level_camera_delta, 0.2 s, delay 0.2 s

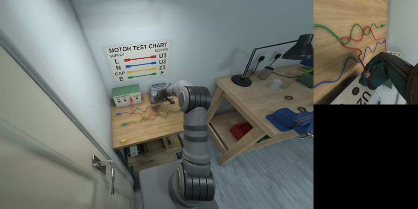R -8 635 613, 5 76 65, -91 31 -29, 0, tips 14 30 91, 16 46 89, 6 37 62. Base. Head -14 48. Camera 693, 0 74 68, 100 0 0

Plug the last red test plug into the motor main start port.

R497501503500501500500t500499500i500497503m500500500 B500500500
